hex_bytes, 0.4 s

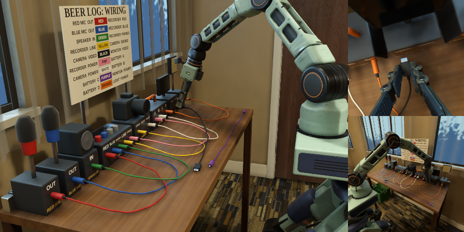R 18 410 1497, -32 94 12, 36 0 93, 20. Base. Camera 480, -1 30 95, 100 3 0

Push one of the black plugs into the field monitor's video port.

82D82181F80B7E67E4FFF800800800
